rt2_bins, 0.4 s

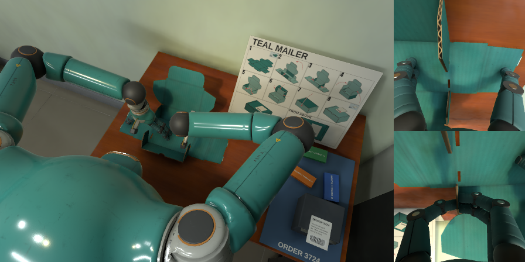R 462 -78 791, 50 0 -87, -2 100 -1, 0, tips 0 -10 129, 12 5 130, -12 5 131. L 397 97 760, 0 -1 -100, 0 100 -1, 126, tips 0 86 140, 12 -84 141, -12 -84 141. Base. Camera 22 -250 1644, 43 17 -89, 34 -94 -1

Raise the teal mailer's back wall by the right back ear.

0 123 128 127 128 98 128 255 128 128 128 128 129 128 128 127 126 128 128 128 128 128 128 0 128 128 128 128 128 128 128 128 128 128 128 128
